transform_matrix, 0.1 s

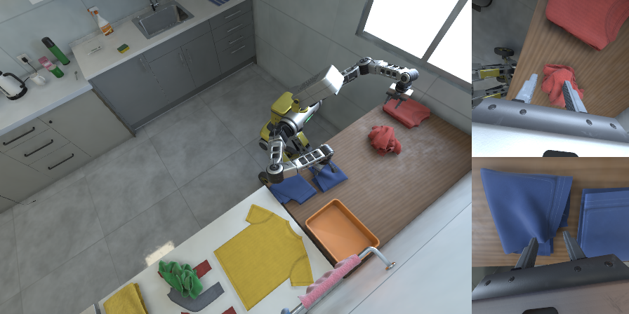R 331 -197 85, 0 0 -100, -5 -100 0, 50. L 435 377 202, 0 0 -100, 100 1 0, 51. Base. Camera 507 -866 1345, -43 29 -86, 73 67 -14
right matrix: 0.999 -0.053 0.002 0.331 -0.053 -0.999 0.000 -0.197 0.002 0.000 -1.000 0.085; gripper: 0.050
left matrix: -0.008 1.000 0.005 0.435 1.000 0.009 -0.003 0.377 -0.003 0.005 -1.000 0.202; gripper: 0.051
base: 0.000 0.000 0.000

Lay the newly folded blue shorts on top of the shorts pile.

right matrix: 0.996 -0.088 -0.007 0.341 -0.088 -0.996 0.001 -0.184 -0.007 0.000 -1.000 0.102; gripper: 0.056
left matrix: -0.008 1.000 0.005 0.435 1.000 0.008 -0.003 0.376 -0.003 0.005 -1.000 0.202
